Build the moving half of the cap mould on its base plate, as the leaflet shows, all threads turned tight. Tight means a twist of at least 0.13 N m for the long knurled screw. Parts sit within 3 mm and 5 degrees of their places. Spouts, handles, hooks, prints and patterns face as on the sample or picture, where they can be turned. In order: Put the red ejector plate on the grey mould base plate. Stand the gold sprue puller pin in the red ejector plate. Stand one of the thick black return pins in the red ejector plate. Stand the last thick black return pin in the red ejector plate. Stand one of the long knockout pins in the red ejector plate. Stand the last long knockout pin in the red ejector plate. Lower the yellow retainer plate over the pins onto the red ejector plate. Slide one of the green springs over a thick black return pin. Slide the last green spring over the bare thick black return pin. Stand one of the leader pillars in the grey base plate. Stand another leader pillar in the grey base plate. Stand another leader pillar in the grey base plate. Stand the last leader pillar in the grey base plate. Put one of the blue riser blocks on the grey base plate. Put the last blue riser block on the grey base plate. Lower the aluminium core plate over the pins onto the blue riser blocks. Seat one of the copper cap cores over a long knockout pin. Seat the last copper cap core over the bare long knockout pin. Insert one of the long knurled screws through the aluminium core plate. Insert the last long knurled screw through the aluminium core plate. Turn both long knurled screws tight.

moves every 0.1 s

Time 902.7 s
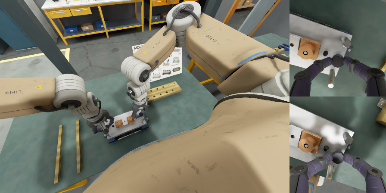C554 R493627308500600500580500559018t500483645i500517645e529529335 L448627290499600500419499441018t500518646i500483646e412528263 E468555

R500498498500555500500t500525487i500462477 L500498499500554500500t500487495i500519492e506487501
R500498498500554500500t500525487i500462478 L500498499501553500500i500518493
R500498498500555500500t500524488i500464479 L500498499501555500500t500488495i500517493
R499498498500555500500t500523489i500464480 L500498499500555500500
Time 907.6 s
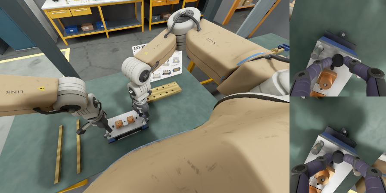C555 R493627308500600499574500433018t500483645i500518646e530532336 L448627290499600500426499568019t500518646i500483646e416521264 E468555

R499498498500510500500i500477490
Rt500514494i500478490 Lt500488495
Ri500478491
Rt500510496i500483494 Lt500491497i500512496
R499499498501497500500t500504499i500494498 L501498499500498500500t500497499i500504499
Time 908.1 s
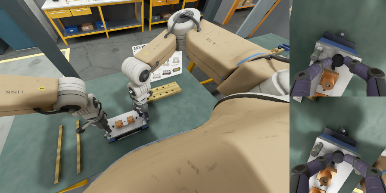C555 R493627308500600499570500429018t500483645i500518646e530533336 L448627290499600501429499570019t500518646i500483646e416521264 E468555

R499499498501496500500t500499500i500501500 L501498499500497500500t500501500i500499500
R499499498500495500500t500497500i500503500 L500498498500496499500t500503500i500497500
R500499498500492500500t500496500i500503500 L500498499501492499500t500504500i500495500
R500499498500476500500 L500499499501476500500i500496500
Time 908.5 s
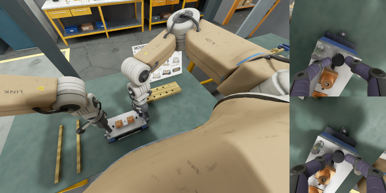C554 R493627308500600500576500435024t500480646i500521646e530532336 L448627290499600501424499565025t500522646i500480646e415522264 E468555

R500499499500459500500e498493499 L500499498500459500500
R500499499500453500500t500498500i500501500 L500499498500452500500
R500498499500451500500i500501500 L499499499500451500500
R500498498500450500500 L500499499500451500500e496510500
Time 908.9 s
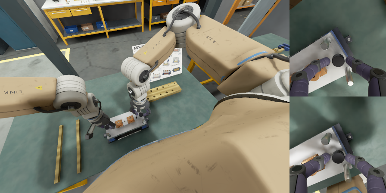C554 R493627308500600499600500495028t500477646i500522646e529529335 L448627290499600500400499505030t500524646i500478647e413526263 E468555

R500499499500450500500t500499500i500501500 L500499498500450500500i500499500
R500499499500451500500 L500499498500451500500
R501499498500451501500 L500499499501451500500
R501498499500451501500e498492498 L500498499501451500500e495509498
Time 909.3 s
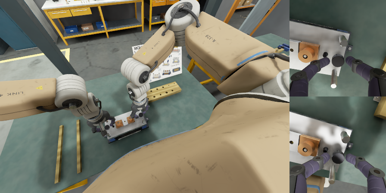C554 R493628308500600499576500565030t500477646i500523646e528528335 L448627290499600500424499435030t500524646i500477647e410532263 E468555

R500498499500451500500 L500498499500451500500
R500499499500450500500e498496498 L500499498500450499500e499503500
R500499499500454500500 L500499498500454500500
R500498499500472500500 L500499499500472500500
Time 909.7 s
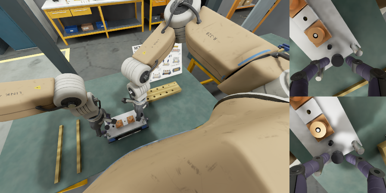C554 R493627308500600500513500599030t500477646i500523646e526524334 L448627290499600500487500401030t500524646i500477647e410533263 E468555

L500499499
hold
hold
R500499498500502500500t500504500i500495500 L500499498501502500500t500494500i500505500
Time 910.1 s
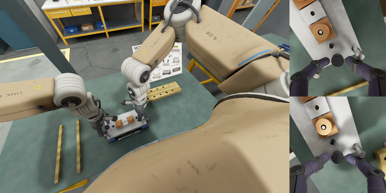C554 R493627308500600500505500600030t500477646i500523646e526524334 L448627290500600500495500400030t500524646i500477647e409534263 E468555

R500499498500503500500 L500499498500503500500
R500499499500504500500t500504500 L500498499500504500500i500505500
R501499499500508500500t500500501i500499500 L500498499500507500500t500497499i500504499
R501499499500523500500t500507498i500489496e500500500 L500499499500523500500t500491496i500513495e503492500
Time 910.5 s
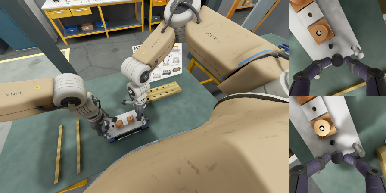C554 R493627308500600499512501599022t500480646i500519647e527525334 L448627290500600500489500401022t500519647i500480647e409534263 E468555

R500499499500540500500t500517493i500476489 L500499499500541500500t500485493i500521491
R500498498500548500500t500521490i500470485 L500498499500548500500t500485494i500521491
R500498498500550500500t500521491i500470485 L501498499500549500500t500485494i500521491
R500498498501549500500 L501498499500549500500t500484494i500522491e508487502
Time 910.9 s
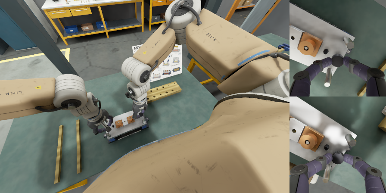C554 R493627308500600499571501571018t500483645i500517646e528527335 L448627290499600500430499429018t500517646i500482646e411529263 E468555

R500498498501550500500t500519492i500471486 L501498499501550500500
R500498498500549500500t500518492i500472487 L501498498501550500500i500521491
R500498498500549500500 L501498499500550500500
R500498498500550500500t500516493i500474488 L501498499500550500500t500486494i500519492
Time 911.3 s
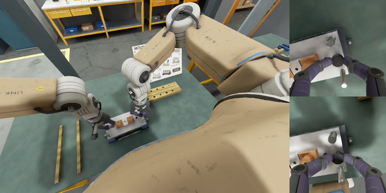C554 R493628308500600500600500504018t500483645i500517646e529530335 L448628290499600500400499496018t500517646i500483646e414525263 E468555

R500498497500550500500e502505501 L501498498500550500500i500518493
R499498497500550500500t500515494i500475489 L501498498500550500500t500487495i500517493
R499497498500546500500 L501498499500546500500e505497501
R499498498500529500500 L501498498500528500500
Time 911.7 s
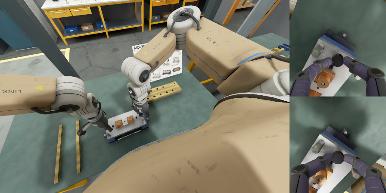C555 R493627308500600500577500437018t500483645i500517646e530532336 L448627290499600500423499563018t500518646i500483646e416521263 E468555

L501498498500510500500
Rt500514494i500476490
Ri500477490
Rt500511496i500482493 Lt500490496i500512495
R499498498500498500500t500504499i500494498 L501498498500498500500t500497499i500504499
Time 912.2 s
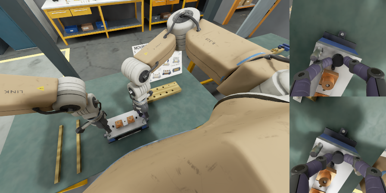C554 R493627308500600500571499429018t500483645i500517646e530532336 L448627290499600501429499570019t500518646i500483646e416521264 E468555

R499498498500497500500t500499500i500501500 L501499498500497500500t500501500i500499500
R499498498500495501500t500497500i500503500 L501499499500495500500t500503500i500497500
R499498498500492501500t500496500i500503500 L500499499500492500500t500504500i500496500
R499498498500476500500 L500499498500476499500
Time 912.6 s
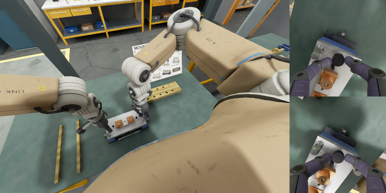C554 R493627308500600499576500435024t500479646i500520646e530532336 L448627290499600500424499565025t500521646i500480646e416521264 E468555

R500499499501459500500 L500499498501459499500
R500499499500452500500t500499500i500501500e497493498 L499499498500452500500
R500498498500451500500t500499500i500501500 L499499499500452500500i500499500
R500498498500450500500t500499500i500501500 L500499499500450500500e497510500
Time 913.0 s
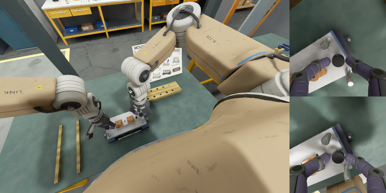C554 R493627308500600499600500496028t500477646i500522646e529529335 L448627290499600500400499504028t500523646i500478646e412526263 E468555

R500498499500451500500t500499500i500501500 L500499499500450500500
R500499499500452500500 L500499499500451500500i500499501
R501499499500451500500 L500499498500452500500
R500499499500451501500 L500498498501452500500i500499500
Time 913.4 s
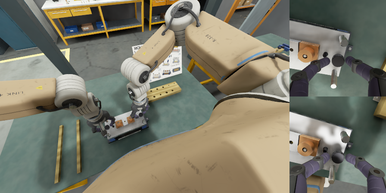C554 R493627308501600499576500565029t500477646i500523646e527527335 L448627290499600500424499434030t500523646i500477647e410531263 E468555

R500499499500451501500e498492498 L500499498501451500500e496509500
R500498499500450500500 L500499499500450500500
R500498498500454500500 L500499499500454500500e500501501
R500499498500471500500 L500499498500471500500
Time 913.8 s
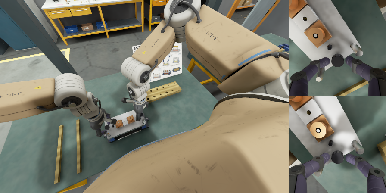C554 R493627308500600500514500599029t500477646i500523646e526524334 L448627290500600500486500401030t500523646i500477646e409534263 E468555

L500498498500489500500
L500498499
R500498499500500500500
hold
Rt500505500i500496500 Lt500495500i500504500
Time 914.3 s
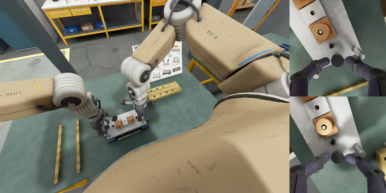C554 R493626308500600500505500600029t500477646i500523646e526523333 L448626290500600500496500400030t500523646i500477646e409533263 E468555

R500499499500502500500 L500499499500502500500
R500499499500503500500i500496500 L500499499500503500500t500495500i500504500
R501499499500504500500t500501500i500499500 L500498499501504500500i500504500
R501499499500508500500t500507498i500490497 L500498498501508500500t500494497i500508497
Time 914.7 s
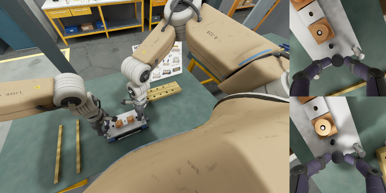C554 R493626308500600499509501600022t500480646i500519646e526523334 L448626290500600500492500400022t500519647i500480647e409533263 E468555

R500499499500523500500t500515493i500478490 L500499499500523500500t500486494i500519492
R500499499501540500500t500522490i500469484 L501499499500540500500t500481492i500526488e504488502
R500498499501548500500t500520491i500472486 L501498499500548500500t500483492i500524489
R500498499500549500500t500520491i500472486 L501498499500549500500t500482492i500525489
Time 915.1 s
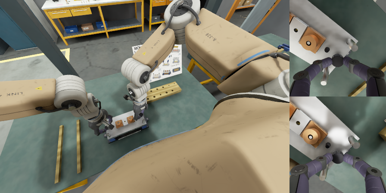C554 R493628308500600500557500582018t500483645i500517645e527526334 L448628290500600500444500417018t500517645i500483645e411530263 E468555

R500498498500549500500i500472487 L501498499500549500500i500524489
R500498498500550500500t500519492 L501498499500550501500
R500498498500549500500i500473487e502504501 L501498498500549500500t500483493i500523490e507488501
R500498498500548500500t500517492i500473487 L501498499500549500500
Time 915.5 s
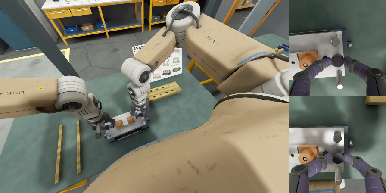C554 R493628308500600499597500522017t500483645i500517646e529529335 L448628290499600500403499477018t500517645i500483645e413525264 E468555

R500498498500550500500t500517493i500474488 L501498499500550500500
R500498498500549500500t500516493i500475489 L501498498500549500500
R500498498500550499500 L501498498500550500500e502496500
R500498498500547499500i500476489 L501498498500547500500t500484493i500521491
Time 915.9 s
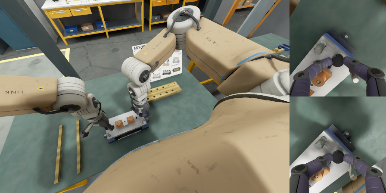C555 R493627308500600499586500450018t500483645i500517646e530532336 L448627290499600500413499550018t500517646i500483645e415522264 E468555

R499498498500528500500t500515493 L501498498500528500500e499501500
L501498498500511500500
R499498498501502500500
hold
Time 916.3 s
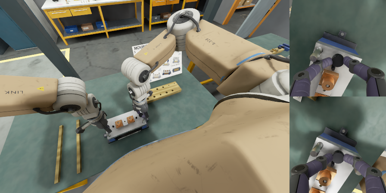C555 R493627308500600500571500429018t500483645i500518646e530533336 L448627290499600501429499571018t500518646i500483645e415522264 E468555

R499498498500499500500
hold
hold
R499498498500498501500t500512495i500481492 L501498498500497500500t500488495i500516494
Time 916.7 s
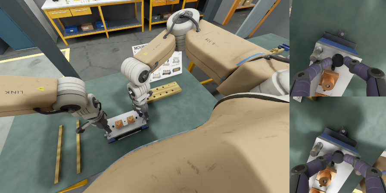C555 R493627308500600500571499429018t500483645i500518646e530533336 L448627290499600501429499571018t500518646i500483645e415522264 E468555

R499498498500497501500t500504499i500493498 L501498498500496500500t500496498i500505498
R499498498500495500500t500499500i500501500 L501498498500496500500t500501500i500499500
R499498498500492500500t500497500i500503500 L500498499500492500500t500503500i500497500
R500498498500476500500t500497500i500503500 L500498499500475500500t500503500i500496500
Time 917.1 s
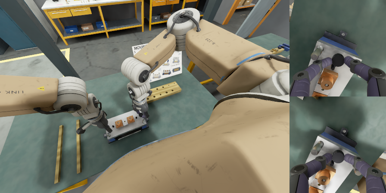C554 R493627308500600499576500434022t500481645i500520646e530532336 L448627290499600500424499566022t500520646i500481646e415522264 E468555

R500499499500459500500e497493498 L500499498500459500500
R500499499500451500500 L499499498501452500500t500501500i500499500
R500498499500450500500t500498500i500501500 L499499499501450500500t500501500i500499500e493509499
R500498498500451500500t500498500i500501500 L500499499500450500500
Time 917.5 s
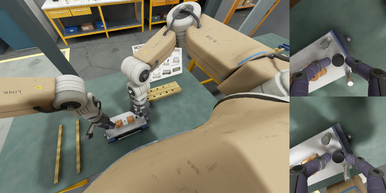C554 R493627308500600499600500496026t500479646i500522646e529529335 L448627290499600501400499504027t500522646i500479646e413526263 E468555

R501499499501451501500t500498500 L501499498500451500500t500501500i500498501
R500499499500450501500i500501500 L500499498500451500500
R500499499500451500500 L500499499501451500500
R500499499500451500500t500499500e496492497 L500499499501451500500e497509500
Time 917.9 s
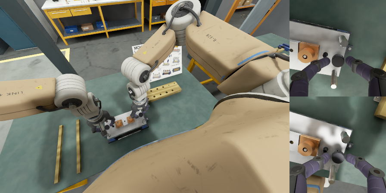C554 R493627308500600500576500565029t500477646i500523646e528527335 L448627290499600500424499435030t500523646i500477647e410532263 E468555

R500498498500451500500 L500499499500451499500e498501500
R501498498500451500500 L500498498500451499500
R501498499500455500500 L500498498500455500500e498505499
R500499499500472500500 L500499498500472500500
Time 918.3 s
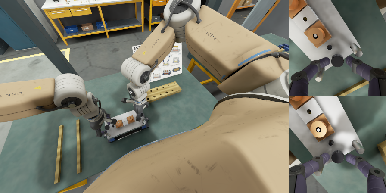C554 R493627308500600500513500599030t500476646i500523646e526524334 L448627290500600500487500401030t500523646i500477647e409534263 E468555

R500499499500490500500 L500499499500490500500
hold
hold
R500498499500502500500t500504500i500496500 L500499498501502500500t500495500i500505500
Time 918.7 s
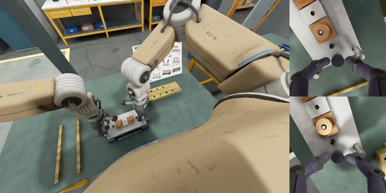C554 R493627308500600500504500600030t500476646i500523646e526524333 L448627290500600500496500400030t500523646i500477647e409534263 E468555

R500499499500503500500 L500499498501503500500
R500499499500504500500i500496500 L500498499500504500500t500495500i500505500
R500499498500508500500t500504500i500496500 L500498499500508500500t500497499i500505498
R500498498500524500500t500506498i500490497 L500499499500524500500t500490496i500516494
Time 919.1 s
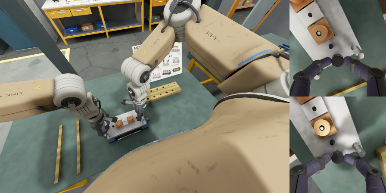C554 R493627308500600499512501599022t500480646i500519646e526524334 L448627290500600500488500401022t500519646i500481647e409534263 E468555

R501498499500540500500t500516493i500475489 L500499499500540500500t500483492i500526488
R501499499501548500500t500525488i500463479 L500498499500548501500t500483492i500526488e506489502
R500499498501548500500t500522490i500467482 L500498499500548501500t500482492i500526488
R500498498500549500500i500469483 L500498499500549500500t500483493
